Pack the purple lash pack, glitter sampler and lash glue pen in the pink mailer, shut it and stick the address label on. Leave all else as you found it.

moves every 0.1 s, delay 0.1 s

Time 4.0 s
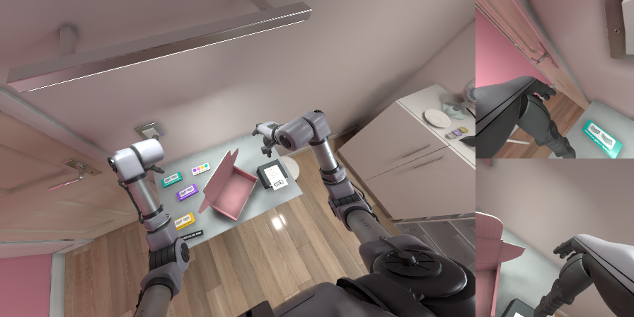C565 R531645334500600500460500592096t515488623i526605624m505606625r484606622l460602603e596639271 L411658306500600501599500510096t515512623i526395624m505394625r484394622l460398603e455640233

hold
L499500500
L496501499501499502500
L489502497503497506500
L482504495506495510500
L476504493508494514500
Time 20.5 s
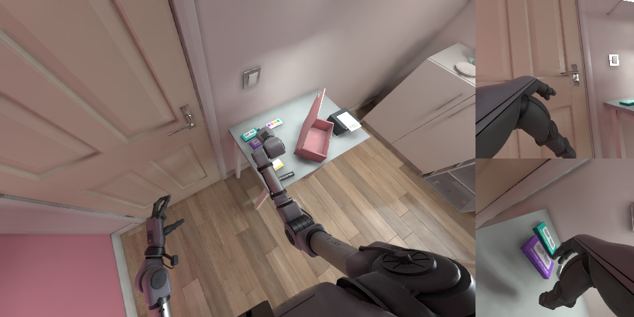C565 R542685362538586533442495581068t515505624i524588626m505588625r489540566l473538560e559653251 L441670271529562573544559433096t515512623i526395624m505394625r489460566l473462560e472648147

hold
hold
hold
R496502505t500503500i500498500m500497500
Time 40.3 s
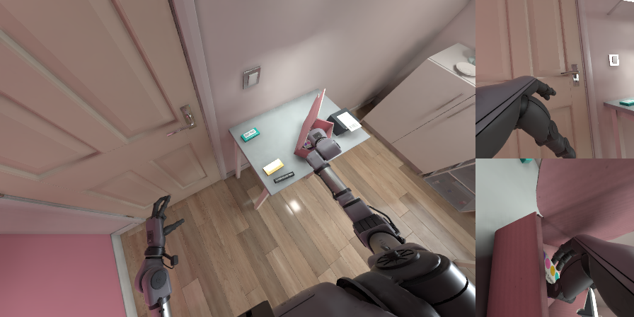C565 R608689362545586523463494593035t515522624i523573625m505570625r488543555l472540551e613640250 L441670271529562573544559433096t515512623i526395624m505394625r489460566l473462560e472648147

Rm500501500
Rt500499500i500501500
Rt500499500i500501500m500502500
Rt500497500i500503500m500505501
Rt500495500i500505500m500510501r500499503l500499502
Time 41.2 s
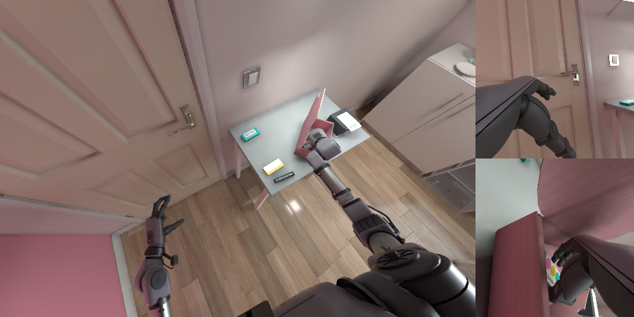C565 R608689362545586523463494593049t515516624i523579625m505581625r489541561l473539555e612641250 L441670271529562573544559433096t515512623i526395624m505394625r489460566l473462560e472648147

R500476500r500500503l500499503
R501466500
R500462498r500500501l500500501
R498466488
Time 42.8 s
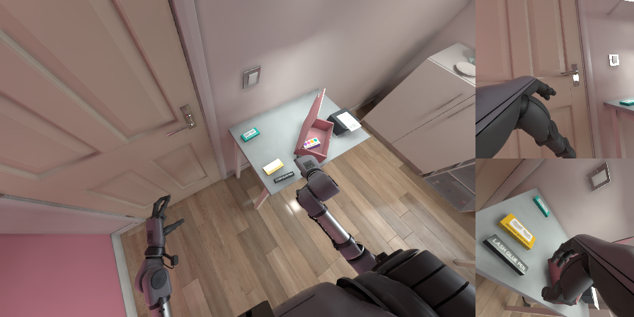C565 R580675317535591521464492593049t515515624i523579625m505579625r489540566l473538559e605646212 L441670271529562573544559433096t515512623i526395624m505394625r489460566l473462560e472648147

R478524498
R495524501499500501500
R503521502
R505512502
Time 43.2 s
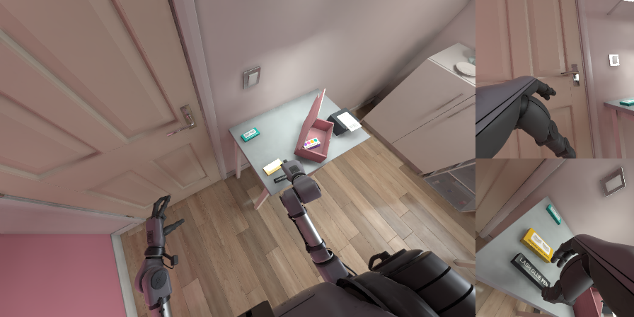C565 R567683315531593518462495592049t515515624i523579625m505579625r489540566l473538559e586652208 L441670271529562573544559433096t515512623i526395624m505394625r489460566l473462560e472648147

hold
R500501500
hold
R501501500t500502500i500498500m500498500
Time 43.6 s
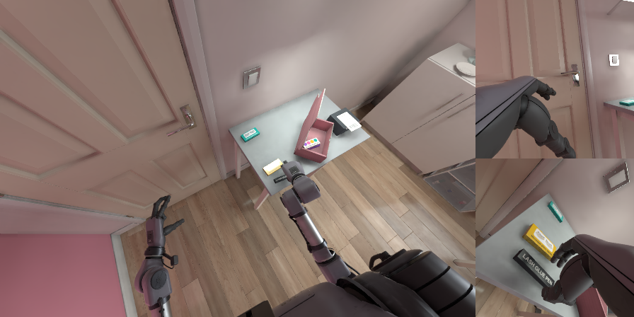C565 R568687315530594518462494592049t515515624i523579625m505579625r489540566l473538559e588651209 L441670271529562573544559433096t515512623i526395624m505394625r489460566l473462560e472648147

R503506501i500499500m500499500
R505513502t500506500i500497500m500497500r500500499l500500499
R506516502t500502500r500499500l500499500
R505514502t500504500i500497500m500497500r500500499l500500499
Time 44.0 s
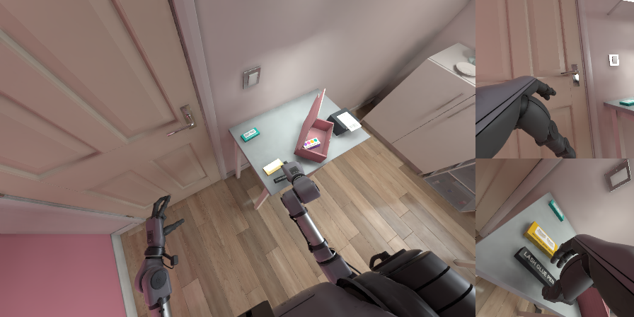C565 R569690316530594518462494592045t515518624i523577625m505577625r489540566l473538559e589651209 L441670271529562573544559433096t515512623i526395624m505394625r489460566l473462560e472648147

R503509501t500499500i500499500m500499500r500500501l500500501
hold
hold
hold
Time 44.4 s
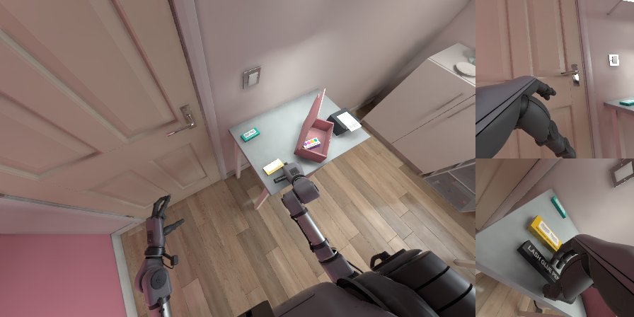C565 R570694316530594518462494592041t515520624i523575625m505575625r489540566l473538560e591651209 L441670271529562573544559433096t515512623i526395624m505394625r489460566l473462560e472648147

Rt500498500
Rt500502500i500496500m500496500
Rt500506500i499493500m500493500
Rt500510500i499490500m500490500
Rt500511500i499489500m500489500
Rt500510500m500495500
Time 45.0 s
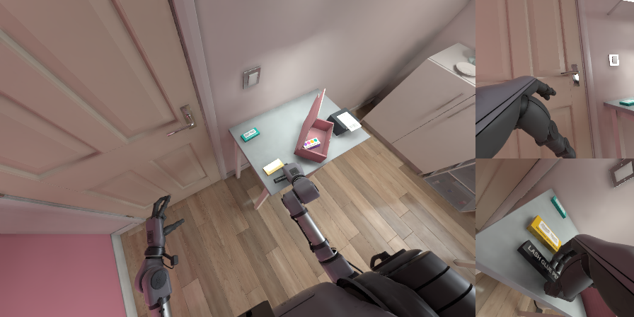C565 R570694316530594518462494592026t515526624i522567626m505567625r489540567l473538560e591651209 L441670271529562573544559433096t515512623i526395624m505394625r489460566l473462560e472648147

Rt500503501i499494500m500495500
Rt500501499i500498499m500498499r500500499
Rt501505498i500496498m500495498r500500498l500500498
Rt501511496i500494498m500494497r500500497
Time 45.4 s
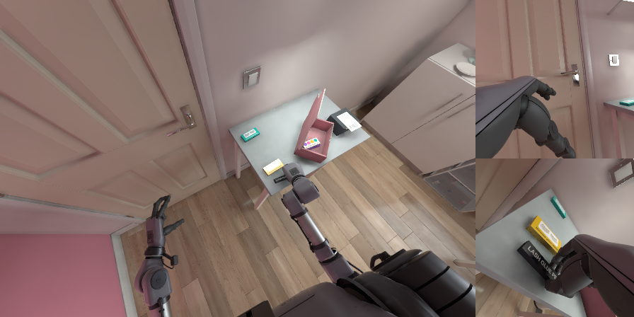C565 R570694316530594518462494592020t515529625i522563626m505563626r489540566l473538560e591651209 L441670271529562573544559433096t515512623i526395624m505394625r489460566l473462560e472648147

Rt501512497r500500497l500500497
R500495500t501512497i500494499m500494498r500500497
R500485500r500500497l500500498
R505474502t501509497m500495498r500500497l500500498
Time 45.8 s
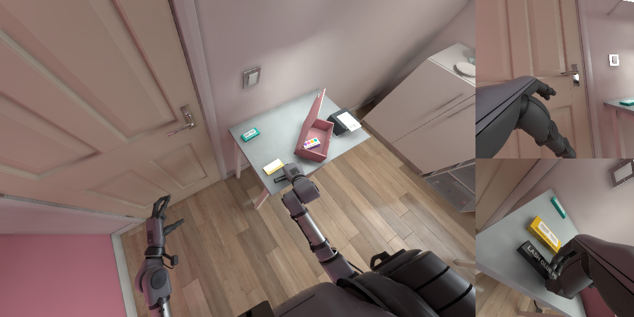C565 R570693316530594518462494592018t515530624i522562626m505562625r489540562l473538557e591651209 L441670271529562573544559432096t515512623i526395624m505394625r489460566l473462560e472648147

R512467504500500499500t501508498i500496498r500500497l500500498
R524467508501500498500r500501497l500500498
R537471512501500497500i500496499m500496499r500501497l500501498
R543476519501501496500l500501498
